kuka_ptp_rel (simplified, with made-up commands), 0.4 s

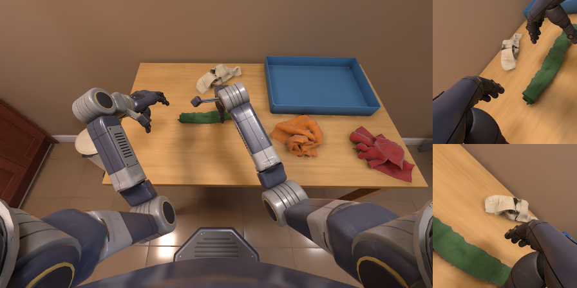R joints -17 31 -9 78 -9 -68 20, 594 -15 947, 10 1 -99, 99 13 10, 96, tips 15 -8 124, 21 103 125, 4 104 125, -13 104 122, -28 102 104. L joints -22 24 43 103 16 -89 -44, 519 206 993, 13 -6 -99, -90 42 -14, 96, tips 15 12 123, 21 -106 124, 4 -107 125, -13 -107 122, -28 -104 102. Torso joints 678. Base. Head 0 60. Camera 101 0 1522, 50 0 -87, 0 -100 0

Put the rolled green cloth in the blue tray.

R: PTP_REL {A1 -3.11, A2 2.76, A3 -0.36, A4 -7.52, A5 -3.03, A6 1.73, A7 6.74}
R: GRIP(90.6)
R: SET_thumb({thumb_x 0.1, thumb_y 1.5, thumb_z 0.1})
R: SET_index({index_x -0.1, index_y -1.7, index_z 0.1})
R: SET_middle({middle_x 0.1, middle_y -1.1, middle_z 0.0})
R: SET_ring({ring_x 0.1, ring_y -1.9, ring_z 0.0})
R: SET_little({little_x 0.5, little_y -2.7, little_z 1.0})
L: PTP_REL {A1 -0.03, A2 -0.02, A3 -0.01, A4 0.05, A5 0.00, A6 -0.01, A7 0.03}
